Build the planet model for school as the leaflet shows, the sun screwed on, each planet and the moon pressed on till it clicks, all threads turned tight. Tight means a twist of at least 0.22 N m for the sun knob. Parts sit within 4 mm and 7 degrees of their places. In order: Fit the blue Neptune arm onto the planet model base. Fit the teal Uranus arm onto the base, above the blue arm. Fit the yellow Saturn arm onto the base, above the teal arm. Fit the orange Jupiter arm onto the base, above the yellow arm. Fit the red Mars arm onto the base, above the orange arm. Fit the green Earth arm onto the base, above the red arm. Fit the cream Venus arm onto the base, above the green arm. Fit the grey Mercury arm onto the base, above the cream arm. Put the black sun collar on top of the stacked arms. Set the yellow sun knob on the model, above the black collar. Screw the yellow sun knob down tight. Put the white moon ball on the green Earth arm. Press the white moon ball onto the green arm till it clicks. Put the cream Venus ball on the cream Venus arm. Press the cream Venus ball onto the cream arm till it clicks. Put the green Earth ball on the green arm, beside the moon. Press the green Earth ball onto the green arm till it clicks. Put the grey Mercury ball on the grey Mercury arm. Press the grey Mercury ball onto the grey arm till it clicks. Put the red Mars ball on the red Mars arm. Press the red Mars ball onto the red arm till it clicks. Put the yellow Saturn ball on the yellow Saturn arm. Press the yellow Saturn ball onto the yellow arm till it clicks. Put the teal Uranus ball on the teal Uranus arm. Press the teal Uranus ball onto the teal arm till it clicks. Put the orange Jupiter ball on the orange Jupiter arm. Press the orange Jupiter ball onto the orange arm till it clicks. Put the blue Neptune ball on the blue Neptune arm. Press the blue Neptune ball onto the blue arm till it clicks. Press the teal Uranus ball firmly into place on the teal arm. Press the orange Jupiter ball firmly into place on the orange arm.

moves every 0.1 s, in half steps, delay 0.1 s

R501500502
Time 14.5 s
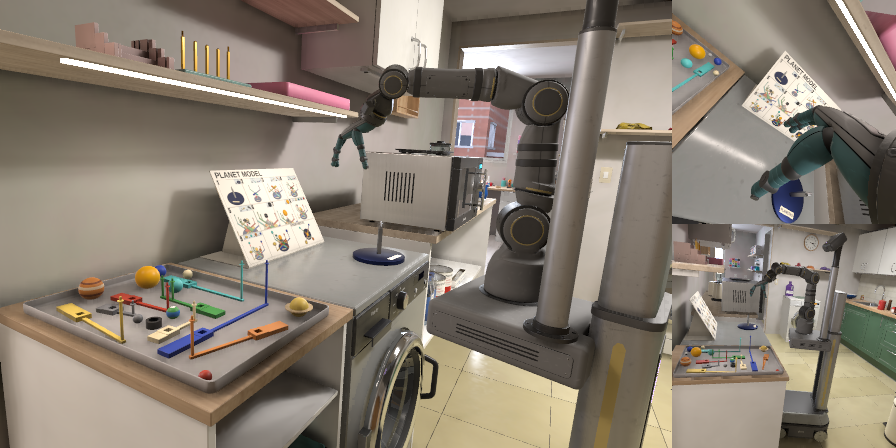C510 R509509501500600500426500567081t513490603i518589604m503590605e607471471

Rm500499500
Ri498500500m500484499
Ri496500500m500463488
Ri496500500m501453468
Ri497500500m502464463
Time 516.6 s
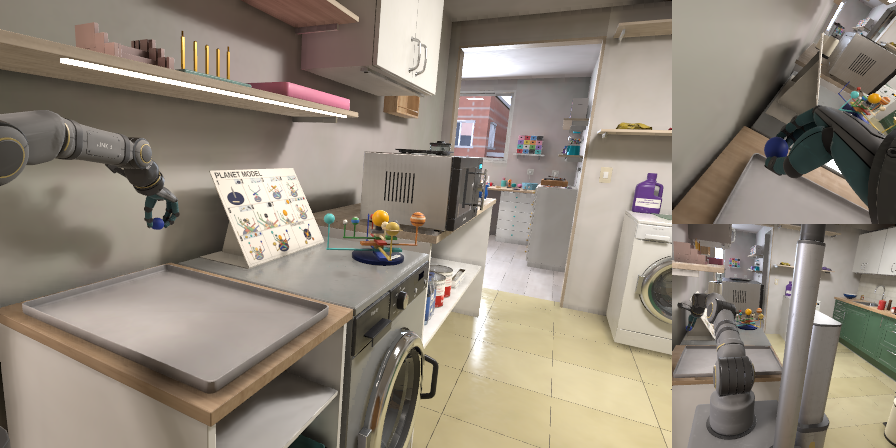C510 R392546496471594519554499584024t513520604i518558605m503556605e381505386

hold
hold
hold
hold
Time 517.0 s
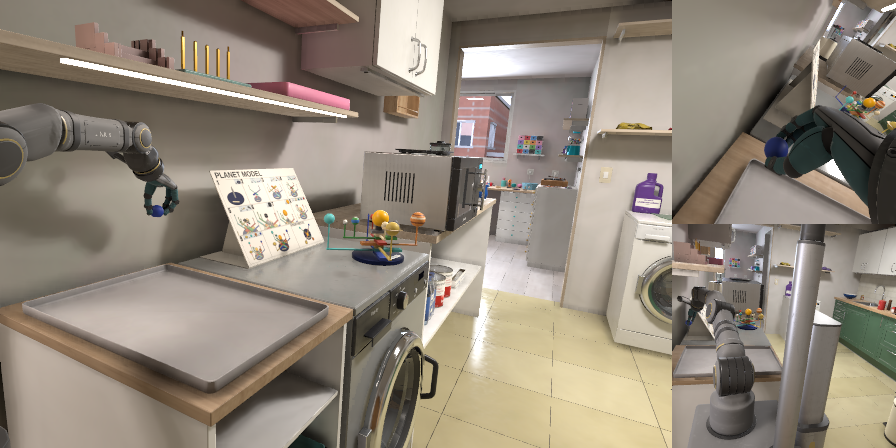C510 R392542496471594519554500584024t513520604i518558605m503556605e381506386

hold
B496500500
B489500500
B480500500
B472500500
B463500500
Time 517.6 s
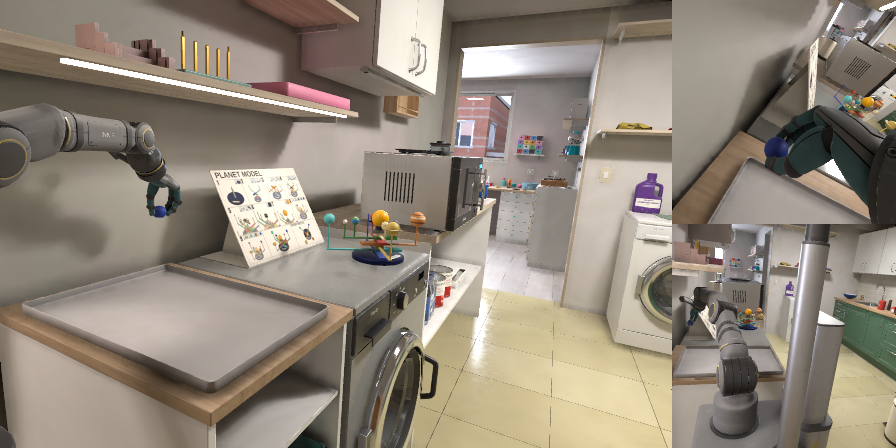C510 R397543493471594519554499584024t513520604i518558605m503556605e387506383

B456500500
B449500501
B443500501
R499498498 B438500500
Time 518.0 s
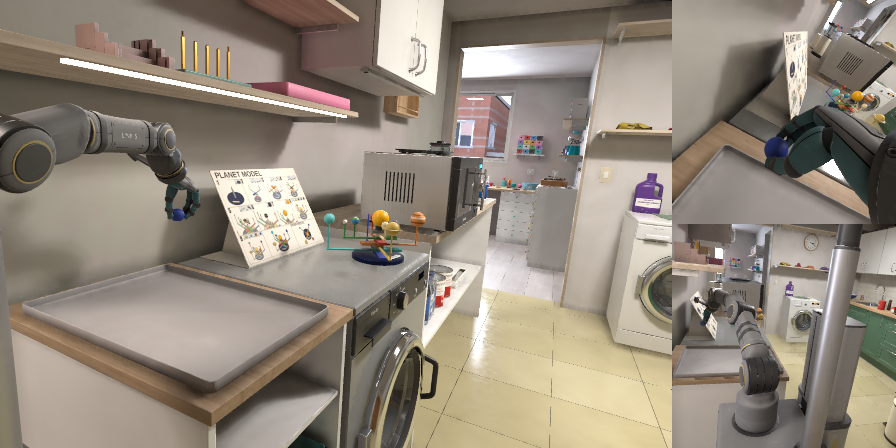C510 R413543484471594519554499584024t513520604i518558605m503556605e405506373

B433501500
B430501500
B427500501
B425500500
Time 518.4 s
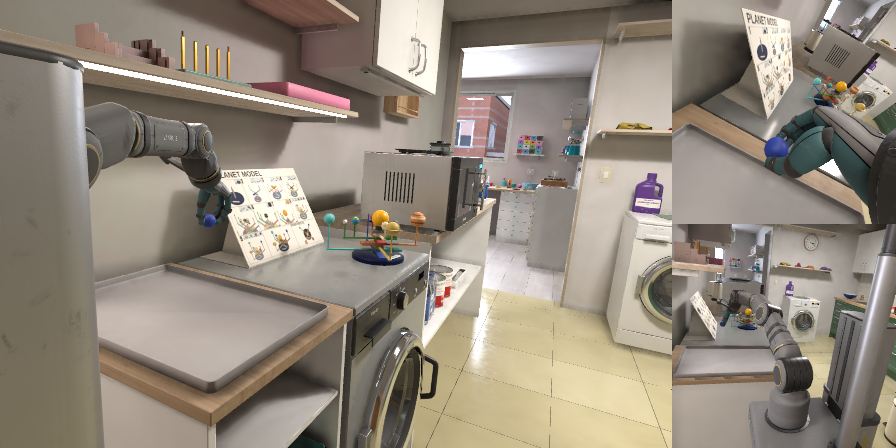C510 R438542471471594519554499584024t513520604i518558605m503556605e429506359

B424500500
B425500500
B427500501
B429500501
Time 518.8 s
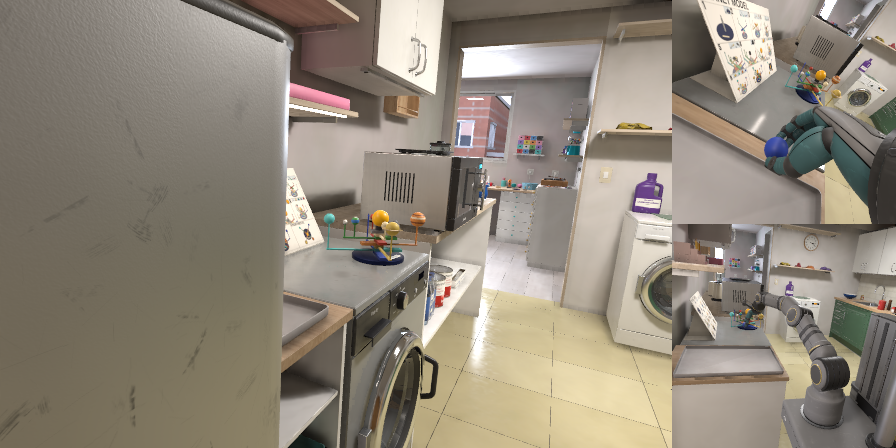C510 R465542456471594519553499585024t513520604i518558605m503556605e456506345

B432500500
B436501500
B442501500
B448500501
